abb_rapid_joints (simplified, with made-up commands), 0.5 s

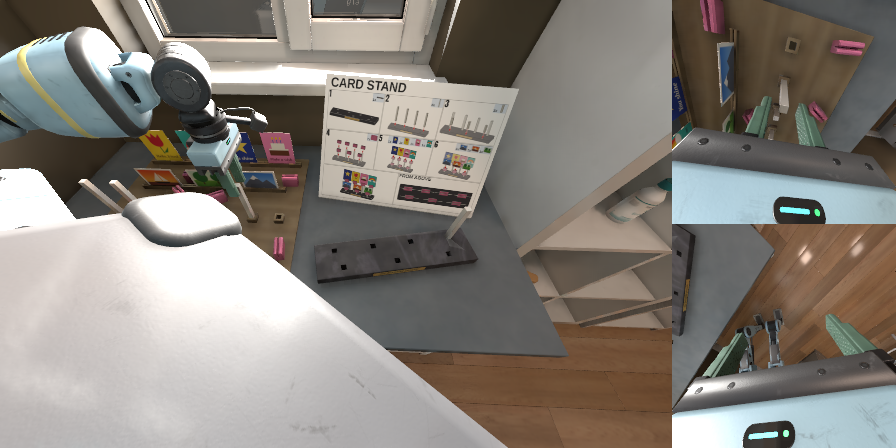R joints 141 62 -78 126 -65 107 -111, 375 -270 287, 1 1 -100, -1 -100 -1, 110. L joints 92 97 -58 130 94 -90 -20, 340 439 136, 0 0 -100, -81 -59 0, 35. Torso joints 350. Base. Head 38 54. Camera 191 45 481, 46 36 -81, 61 -79 0
T_ROB_R: MoveAbsJ [140.5,61.8,-77.7,125.6,-64.6,107.2,-110.6], v10, fine, tool0;
T_ROB_R: g_MoveTo 110.0;
T_ROB_L: MoveAbsJ [91.9,96.9,-58.4,129.9,94.3,-90.0,-19.8], v10, fine, tool0;
T_ROB_L: g_MoveTo 35.2;
Set_torso [350.4];
Set_base [0.0,0.0,0.0];
Set_head [37.9,53.9];

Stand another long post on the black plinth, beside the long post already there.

T_ROB_L: MoveAbsJ [89.2,96.9,-60.9,130.1,91.1,-85.7,-19.6], v60, fine, tool0;
Set_base [-0.1,-0.1,0.0];
